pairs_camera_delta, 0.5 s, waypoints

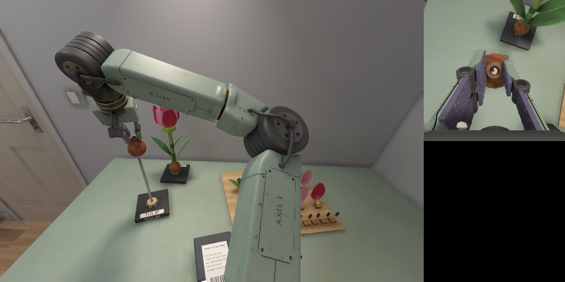R -243 -19 488, -13 49 86, 96 -15 23, 21. Base. Head 14 31. Camera 590, 0 -85 -52

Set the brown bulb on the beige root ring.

position x=+1 y=+35 z=+24 rotation rx=-0.7 ry=+0.0 rz=+0.0 grip=-5 | base forward=+0 left=+0 turn_left=+0.0 | head pan=-0.1 tilt=+0.0
